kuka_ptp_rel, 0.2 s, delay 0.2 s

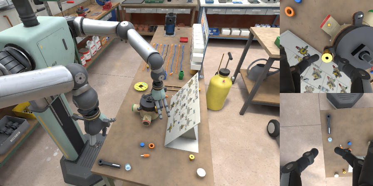R joints 123 56 -123 121 -77 12 60, 453 -300 291, 1 1 -100, -1 100 1, 36, tips 0 -28 145, 23 99 133, 0 26 147, -23 101 131. L joints 90 5 -110 56 -73 11 88, 636 55 162, 0 0 -100, -57 82 -1, 32, tips 0 26 145, 23 -96 135, 0 -24 146, -23 -102 130. Torso joints 820. Base. Camera 722 -619 857, -21 73 -65, 97 23 -5

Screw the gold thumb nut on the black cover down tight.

R: PTP_REL {A1 0.15, A2 -0.02, A3 0.06, A4 -0.06, A5 -0.13, A6 0.19, A7 -0.05}
R: GRIP(36.1)
L: PTP_REL {A1 -1.05, A2 0.12, A3 2.17, A4 -1.22, A5 -1.38, A6 -1.22, A7 22.70}
L: GRIP(28.4)
L: SET_thumb({thumb_x 0.0, thumb_y -4.1, thumb_z 0.1})
L: SET_middle({middle_x 0.0, middle_y 3.1, middle_z 0.1})
SET_torso({t1 -1.5})
